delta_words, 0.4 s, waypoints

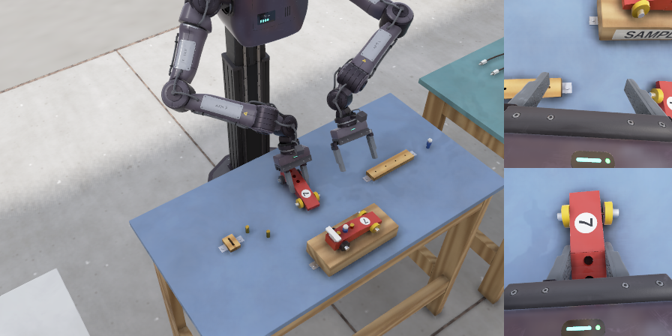R 117 1370 1198, 24 86 -45, -88 0 -47, 44. L 303 1296 1233, 29 77 -57, -89 0 -45, 110. Base. Camera 1396, -2 73 68, 100 3 0

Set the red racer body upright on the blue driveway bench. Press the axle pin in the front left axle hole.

R away 1 tipright 1 close 10 L right 0 tipaway 0 B500499500
